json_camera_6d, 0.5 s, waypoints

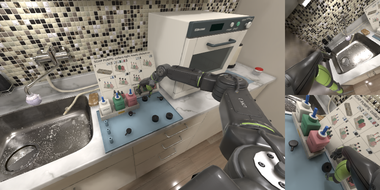R 16 -7 755, 0 76 65, -86 -33 38, 52, tips 15 13 124, 24 80 126, 6 81 126, -10 40 66, -21 39 60. L -532 90 105, 0 75 66, 47 58 -67, 96, tips 15 12 123, 21 -106 124, 4 -106 125, -13 -107 122, -28 -104 102. Base. Head -28 41. Camera 1406, 0 -75 -66
{"right": {"position": [0.016, -0.007, 0.755], "rotation": [-0.508, 0.562, -0.653, -0.862, -0.332, 0.384], "gripper": 0.052, "thumb": [0.015, 0.013, 0.124], "index": [0.024, 0.080, 0.126], "middle": [0.006, 0.081, 0.126], "ring": [-0.010, 0.040, 0.066], "little": [-0.021, 0.039, 0.060]}, "left": {"position": [-0.532, 0.090, 0.105], "rotation": [0.883, -0.310, 0.354, 0.470, 0.580, -0.665], "gripper": 0.096, "thumb": [0.015, 0.012, 0.123], "index": [0.021, -0.106, 0.124], "middle": [0.004, -0.106, 0.125], "ring": [-0.013, -0.107, 0.122], "little": [-0.028, -0.104, 0.102]}, "base": [0.000, 0.000, 0.000], "head": [-0.489, 0.717]}

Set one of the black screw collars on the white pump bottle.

{"right": {"position": [0.022, 0.002, 0.769], "rotation": [-0.430, 0.592, -0.681, -0.903, -0.286, 0.321], "gripper": 0.052, "thumb": [0.015, 0.013, 0.124], "index": [0.024, 0.080, 0.126], "middle": [0.006, 0.081, 0.126], "ring": [-0.010, 0.041, 0.065], "little": [-0.022, 0.039, 0.059]}, "left": {"position": [-0.532, 0.090, 0.104], "rotation": [0.883, -0.310, 0.353, 0.470, 0.580, -0.666], "gripper": 0.096, "thumb": [0.015, 0.012, 0.123], "index": [0.021, -0.106, 0.124], "middle": [0.004, -0.106, 0.125], "ring": [-0.013, -0.107, 0.122], "little": [-0.028, -0.104, 0.102]}, "base": [0.000, 0.000, 0.000], "head": [-0.489, 0.717]}
